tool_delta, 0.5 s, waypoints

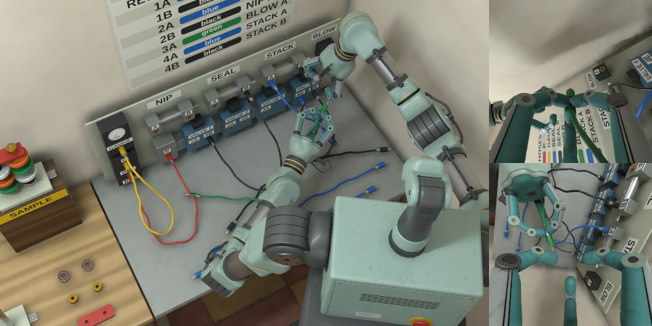R 199 1419 1087, -25 96 13, -26 -20 95, 41, tips 0 -29 133, 25 14 133, -25 14 133. L 200 1503 1046, 46 -24 85, 1 96 26, 5, tips 0 10 133, 9 -6 133, -9 -6 134. Base. Camera 1761, -1 86 51, 100 1 0

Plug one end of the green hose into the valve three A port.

R499499500500500500501t500500500i500500500m500500500 L490502488519491526495t500487490i483510484m518511484 B500500500
